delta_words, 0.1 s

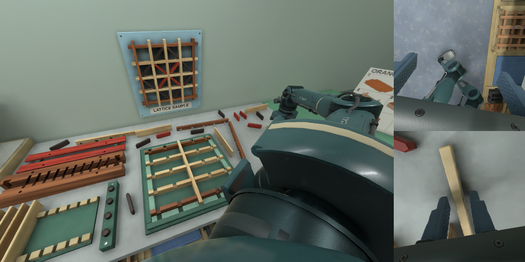R 410 466 591, 0 100 0, 94 0 33, 28. L -463 343 -203, 0 100 0, -11 0 99, 110. Base. Head -50 38. Camera 490, 0 62 79, 100 0 0

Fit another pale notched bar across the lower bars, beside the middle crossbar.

R down 4 tipaway 0 close 28 L right 0 B500500500
